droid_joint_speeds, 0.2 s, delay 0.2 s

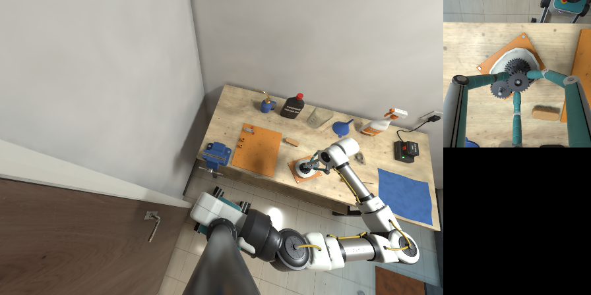R joints 71 65 -79 118 80 -88 -19, 502 -323 119, 0 1 -100, 33 94 1, 40, tips 0 -23 198, 24 14 199, -24 14 199. Torso joints 497. Base. Camera 26 15 1096, 32 17 -93, 46 -89 -1

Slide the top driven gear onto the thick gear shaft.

[0.03, -0.02, -0.11, -0.03, -0.03, 0.08, 0.01, 0.86, 0.000, -0.002, 0.005, -0.002, 0.006, -0.005, 0.000, 0.000, 0.000, -0.004, 0.000, 0.000, 0.00]
